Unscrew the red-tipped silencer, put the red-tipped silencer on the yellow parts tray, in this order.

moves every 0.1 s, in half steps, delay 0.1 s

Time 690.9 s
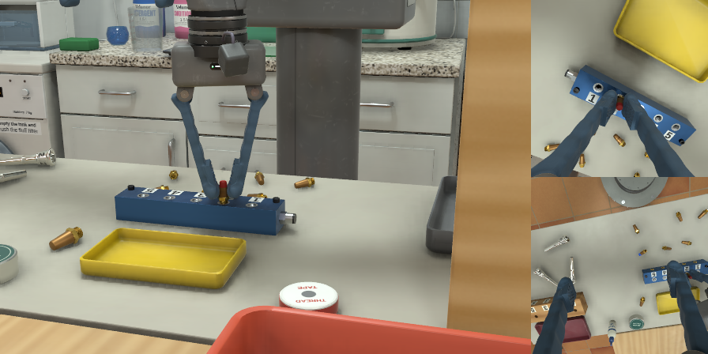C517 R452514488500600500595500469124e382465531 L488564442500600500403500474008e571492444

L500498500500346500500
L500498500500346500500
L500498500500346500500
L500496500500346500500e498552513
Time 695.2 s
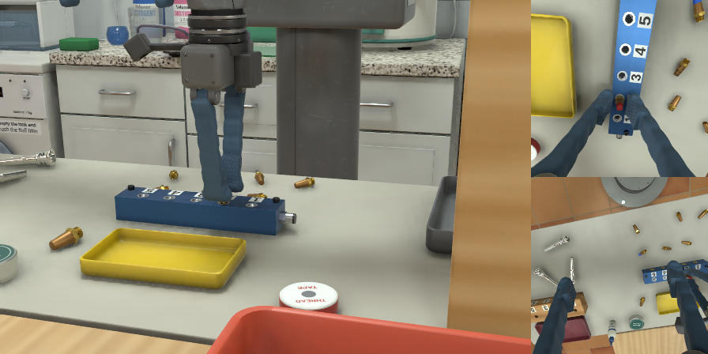C517 R452514488500600500595500469124e382465531 L488564442500600500553500584019e568474443

L500500500501654498500
L501500498501654498500
L501498498500654500500
L500500500500654500500
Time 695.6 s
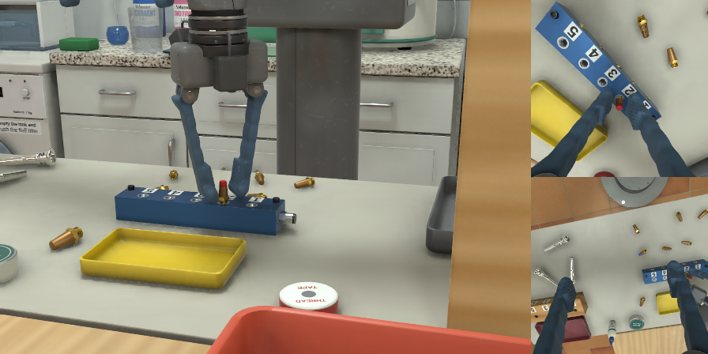C517 R452514488500600500595500469124e382465531 L488564442500600500599500517019e566470444

L500498500500646500500
L500500500501632498500
L500500500501600498500
L500500500500562500500
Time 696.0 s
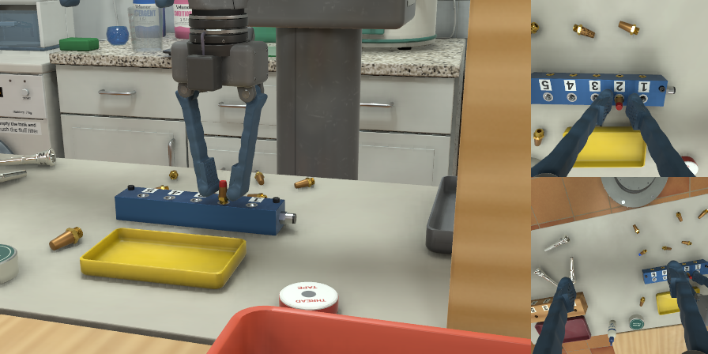C517 R452514488500600500595500469124e382465531 L488564442500600500582500443019e565467445

hold
hold
L500500500500502500481
hold
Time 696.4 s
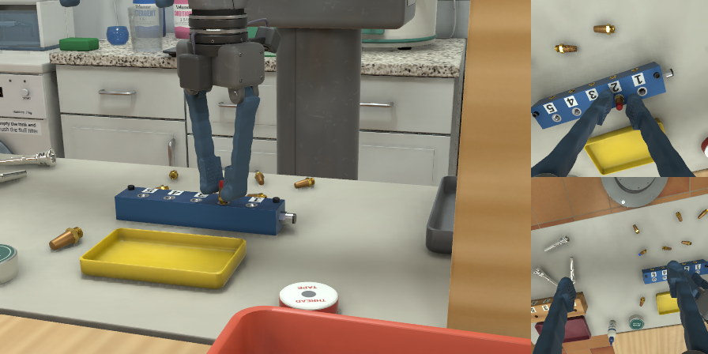C517 R452514488500600500595500469124e382465531 L488564442500600500570500428019e565466445

hold
hold
hold
hold
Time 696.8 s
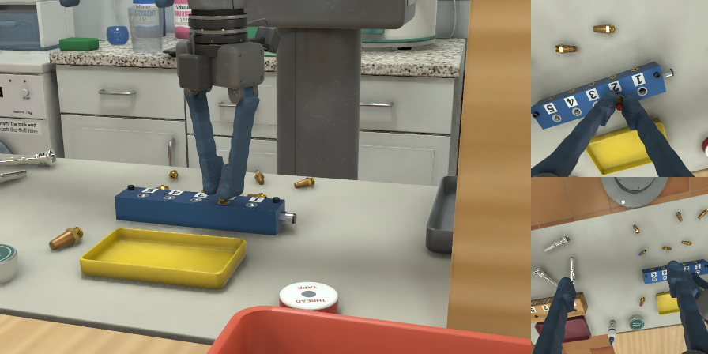C517 R452514488500600500595500469124e382465531 L488564442500600500570500429008e565466445

L500500500500484500500e504510497
L500500500500454500500
L500500500500418500500
L500500500500386500500
L500500500500364500500
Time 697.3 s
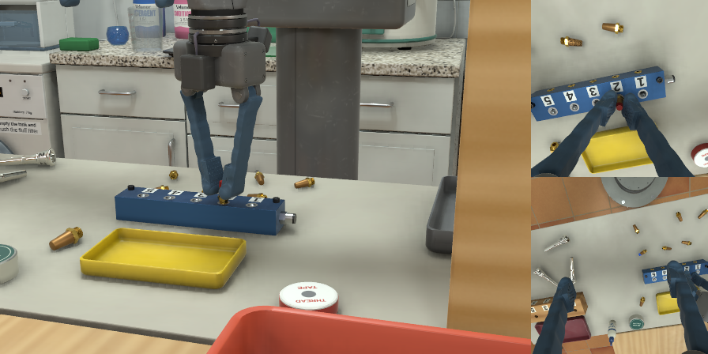C517 R452514488500600500595500469124e382465531 L488564442500600500586500449008e566468444

L500500500500352500500
L500500500499348502500
L500500500499346502500
L500500500499346502500
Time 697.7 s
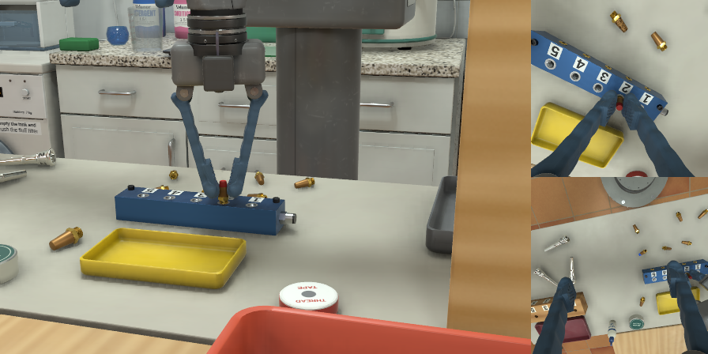C517 R452514488500600500595500469124e382465531 L488564442500600500597500525008e567472444

L500500500500346500500
L500500500500346500500
L500500500499346502500
L500500500499346502500
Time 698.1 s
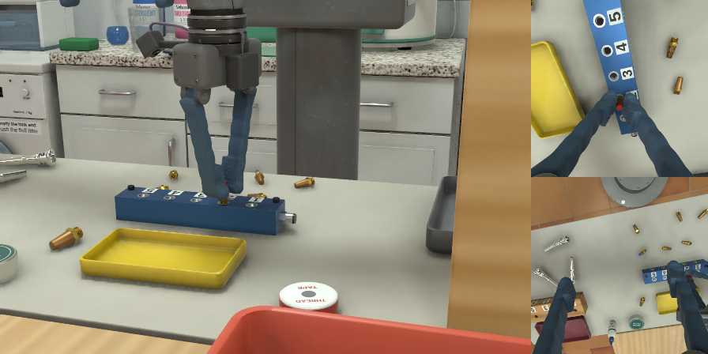C517 R452514488500600500595500469124e382465531 L488564442501600500546500589008e568475443

L500500500499346502500
L500500500500344500500
L500500500500344500500e509540500
L500500500500346500500
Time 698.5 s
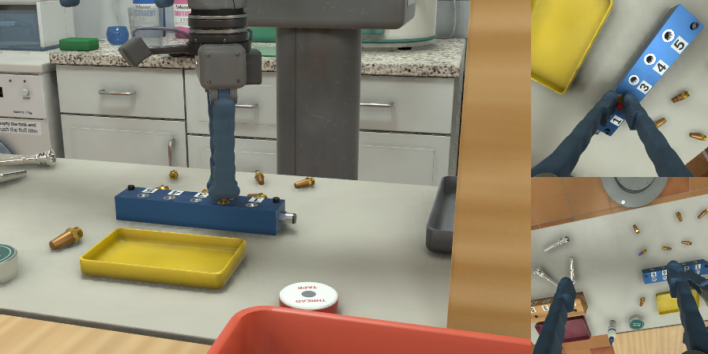C517 R452514488500600500595500469124e382465531 L488564442500600500465500594008e569480443

L500500500499346502500
L500500500499346502500
L500500500500346500500
L500500500500346500500
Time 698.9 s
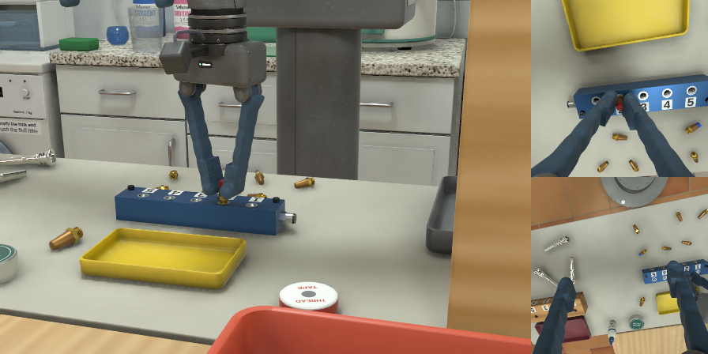C517 R452514488500600500595500469124e382465531 L488564442500600499407500537008e571487443

L500500500500346500500
L500500500500346500500
L500500500500344500500
L500498500500344500500
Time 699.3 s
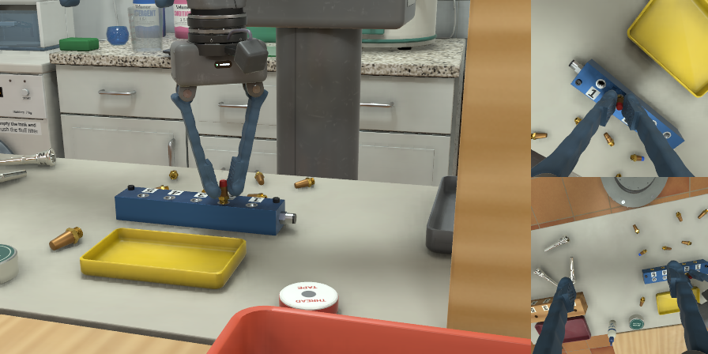C517 R452514488500600500595500469124e382465531 L488563442500600500416500446008e571493444

L500498500499346502500
L500498500499346502500
L500496500499346502500e501554512
L500496500500354500500
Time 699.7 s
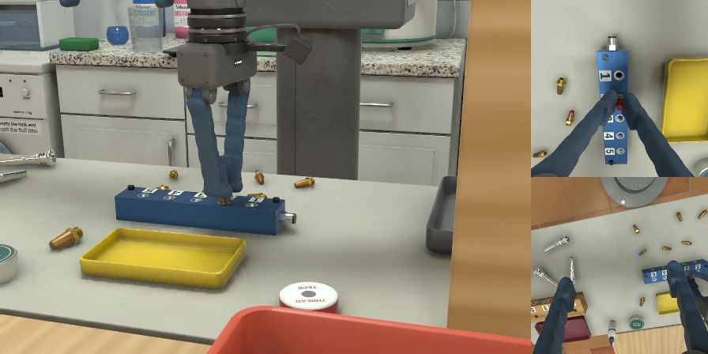C517 R452514488500600500595500469124e382465531 L488563442500600500473500404008e571500445

L500494500502370501500
L500494500502400501500
L500496500500438500500
hold
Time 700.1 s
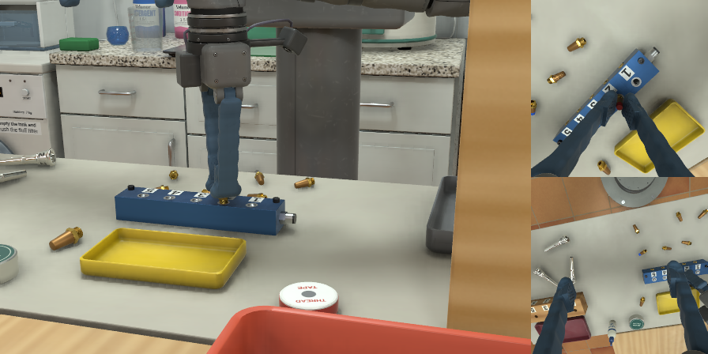C517 R452514488500600500595500469124e382465531 L488563442500600500540500408008e571506447

L499502502
L499500502500498500500
L500500500
L500500500
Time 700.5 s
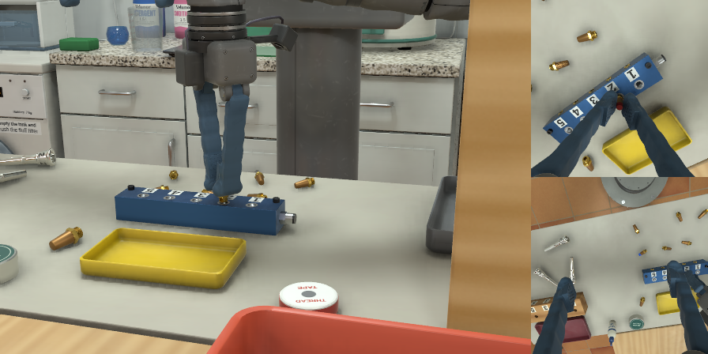C517 R452514488500600500595500469124e382465531 L488563442500600500547500412008e571506447

L500494500
L500484500
L495468491
L488456474
L475458450
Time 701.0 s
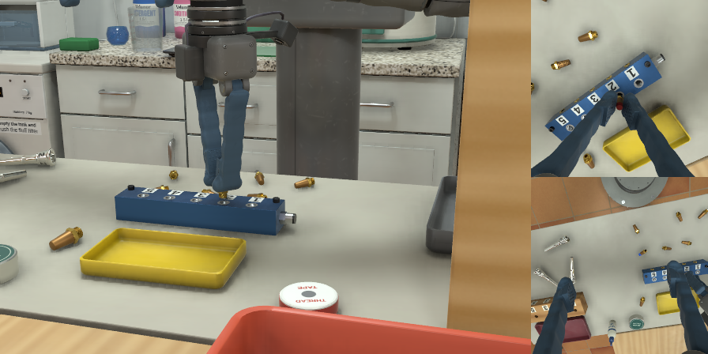C517 R452514488500600500595500469124e382465531 L488560442500600500547500412008e570504446

L460474426
L452494406
L446506395
L448516400
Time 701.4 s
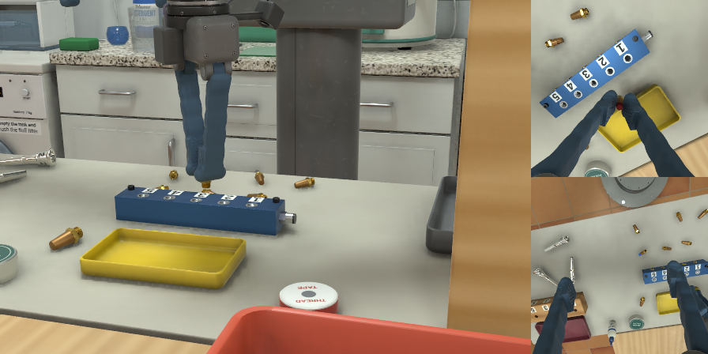C517 R452514488500600500595500469124e382465531 L482556430501600501547501412008e561499446

L456530415
L469540439
L482544463
L491536482
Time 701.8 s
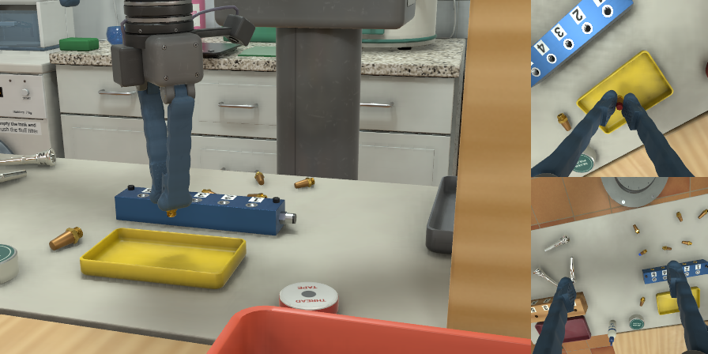C517 R452514488500600500595500469124e382465531 L475560418501600501547501412008e551498449

hold
L499510497
hold
hold
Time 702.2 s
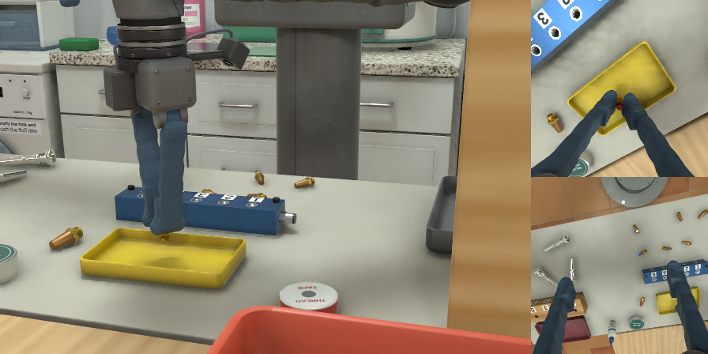C517 R452514488500600500595500469124e382465531 L474564416500600500547500412008e551500449

hold
L500510500
L500522500
L500528500
L500528500
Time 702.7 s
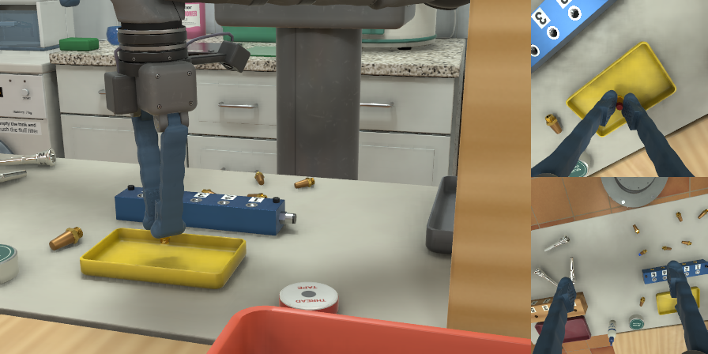C517 R452514488500600500595500469124e382465531 L474566416500600500547500412008e551501449

L500522500
L500518500
L500512500
hold
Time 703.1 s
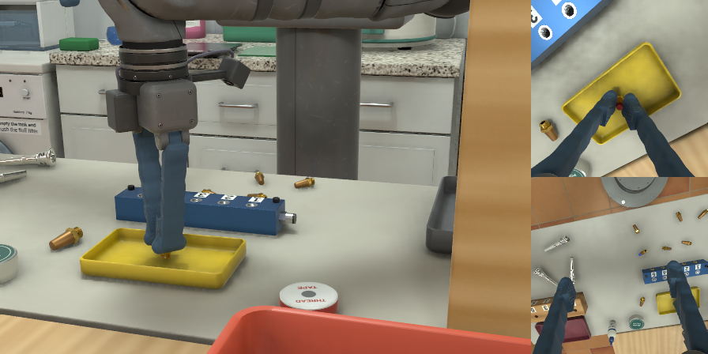C517 R452514488500600500595500469124e382465531 L474570416500600500547500412008e551503450

hold
hold
hold
L500502500500500500512
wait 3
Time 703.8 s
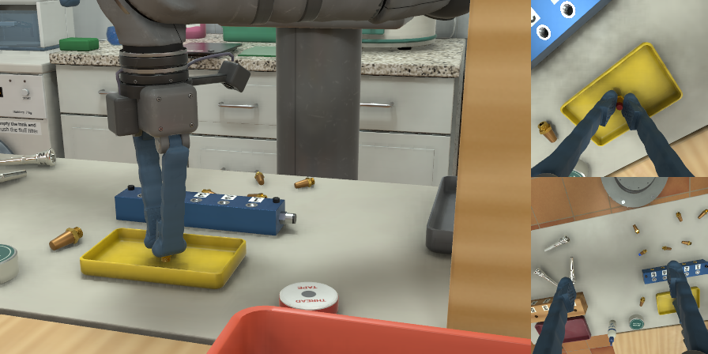C517 R452514488500600500595500469124e382465531 L474570416500600500547500412018e551503450

hold
hold
L500494500
L500480500
L500458500
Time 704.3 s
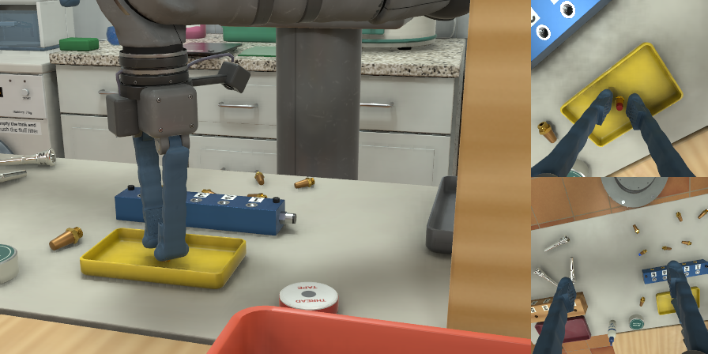C517 R452514488500600500595500469124e382465531 L474568416500600500547500412020e551503450

L500434500
L506412507500500500540
L513398515500500500540
L525392527500500500540
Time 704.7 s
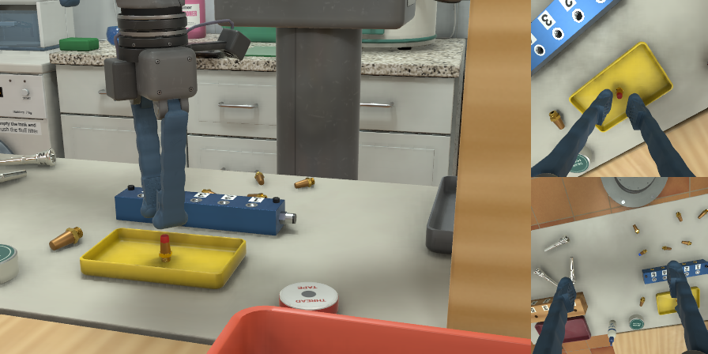C517 R452514488500600500595500469124e382465531 L475557417500600500547500412020e553496448

L536396541500500500540
L540408546503500499540
L538428542503500499540
L528450533503500499540
